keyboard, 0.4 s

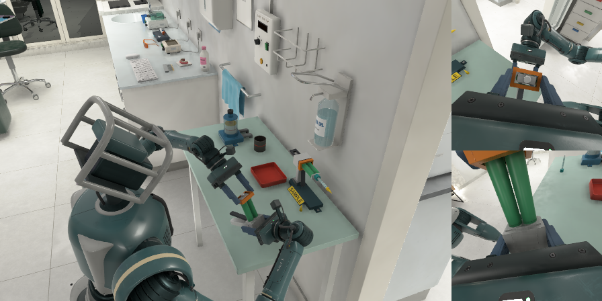R 65 902 887, -64 42 64, 68 -6 73, 58. L 37 790 904, 62 58 -52, -68 7 -73, 57. Base. Camera 1000, -1 56 83, 100 3 0

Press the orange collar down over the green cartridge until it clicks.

R> x10 L> d13 f32 s9 x10
